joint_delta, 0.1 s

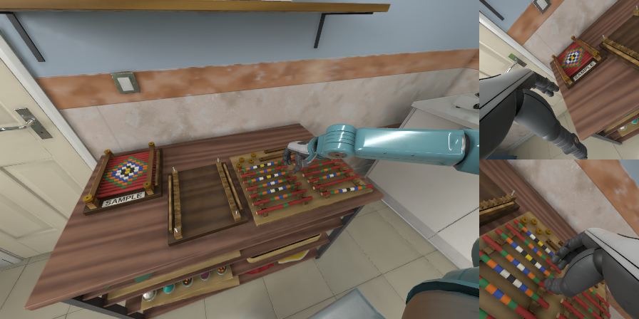R joints 106 80 -114 120 47 -50 61, 490 -370 953, 9 -1 -100, 99 -5 9, 26, tips 15 26 124, 24 68 125, 7 67 125. L joints 127 93 -94 142 82 -83 50, 367 336 1104, 0 0 -100, -100 0 0, 96, tips 15 12 123, 21 -106 124, 4 -106 125. Torso joints 305. Base. Head -22 41. Camera 148 -31 1369, 70 -28 -65, -37 -93 0

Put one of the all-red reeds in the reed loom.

R480572500463523572411501t500500500i500500500m500500500 L500499500500499500500500 B500500500 E500500
